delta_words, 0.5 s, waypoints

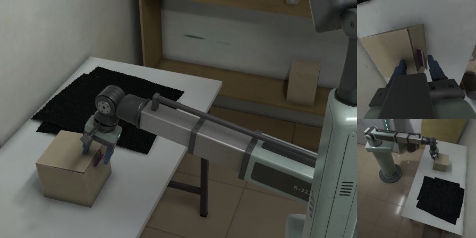R -261 1022 1163, -29 95 9, 91 31 -29, 58. Camera 1922, -1 61 79, 100 2 0

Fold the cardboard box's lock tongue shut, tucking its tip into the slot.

R right 2 down 4 near 1 tipaway 0 close 11
